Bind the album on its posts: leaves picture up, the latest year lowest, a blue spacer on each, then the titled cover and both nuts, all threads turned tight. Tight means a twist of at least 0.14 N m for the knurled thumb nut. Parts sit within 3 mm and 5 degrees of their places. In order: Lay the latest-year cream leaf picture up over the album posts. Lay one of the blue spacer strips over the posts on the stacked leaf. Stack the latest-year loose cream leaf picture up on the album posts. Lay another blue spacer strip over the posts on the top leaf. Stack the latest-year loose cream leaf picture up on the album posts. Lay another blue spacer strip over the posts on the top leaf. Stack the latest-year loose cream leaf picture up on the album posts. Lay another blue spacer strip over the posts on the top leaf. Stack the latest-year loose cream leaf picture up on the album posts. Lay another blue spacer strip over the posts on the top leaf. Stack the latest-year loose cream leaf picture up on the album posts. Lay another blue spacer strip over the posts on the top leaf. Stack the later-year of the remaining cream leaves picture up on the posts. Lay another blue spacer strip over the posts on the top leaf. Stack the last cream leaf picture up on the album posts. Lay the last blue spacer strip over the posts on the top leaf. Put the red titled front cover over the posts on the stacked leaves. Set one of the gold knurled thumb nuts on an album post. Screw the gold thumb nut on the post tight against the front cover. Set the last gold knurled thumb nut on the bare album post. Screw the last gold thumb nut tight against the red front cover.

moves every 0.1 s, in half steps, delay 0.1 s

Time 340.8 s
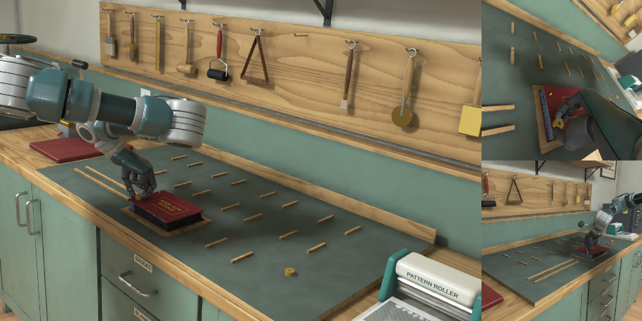C518 R441632580502600501600498500013t516534624i524561625m506562625r490543556l478542551e475567523

R498496499498544499500e489496528
Rt501510497m500494498
Rt501506498i499494498m500496498
hold
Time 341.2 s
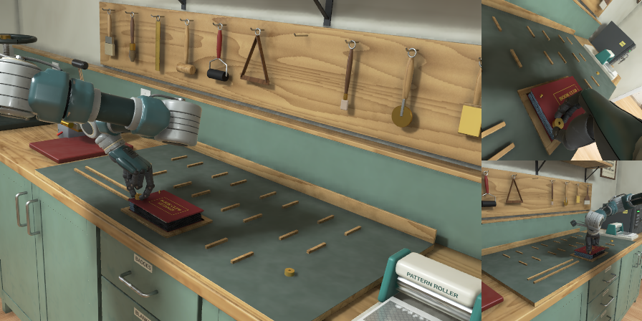C518 R441632580502600500596498472014t516533624i524561625m506562625r490543556l478542551e471569531

R498498499500500500500
Rt500505499i499497499m500498499
R498496499t500501500i500499500m500499500
R497494497500496500500t500499500i500501500m500501500
R497494497500492500500t500499500i500501500m500501500
R497496497500484500500t500498500i500502500m500502500
R498498499500474500500t500497500i500502500m500503500
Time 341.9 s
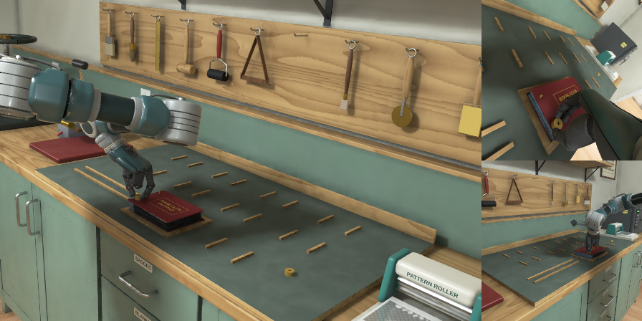C518 R441632580502600500597498475017t516531624i524563626m506563625r490543556l478542551e471569530

R498500499500458500500t500494500i500506500m500506500r500499502l500499501
R498500499500436500500t500494500r500498506l500500503
R498500494499416498500r500498506l500499504e530468444
R498498494499406498500r500498504l501497504
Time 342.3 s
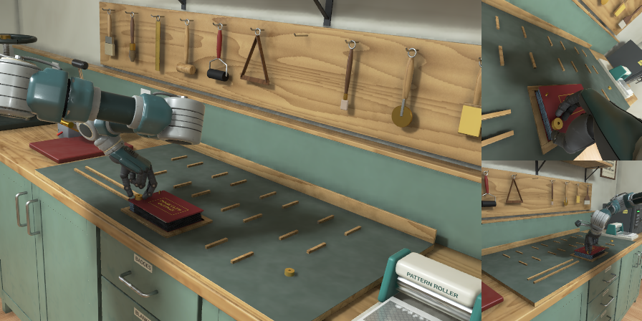C518 R441632580502600501599498511029t515525624i524569626m506569625r490541560l478541553e476564523

R499496496500404500500m500501500r500499503l501498505
R499498496500404500500
R499498496500404500500r500500502
R499498498500404500500r500500502l500500501
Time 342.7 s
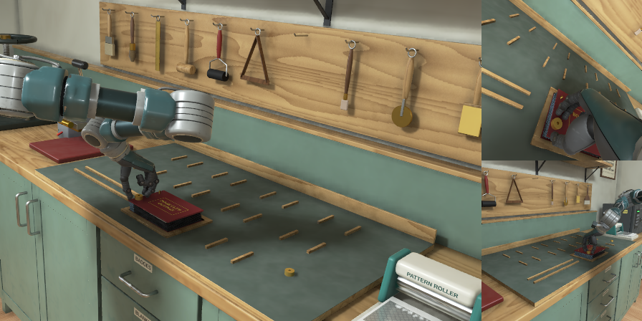C518 R441632579502600501571498571031t515524624i524570626m506570626r490540564l479539558e481558504

R500498500500406500500
R500500500500406500500r500501501
R500500500501410502500e501472446
R502498499501424502500
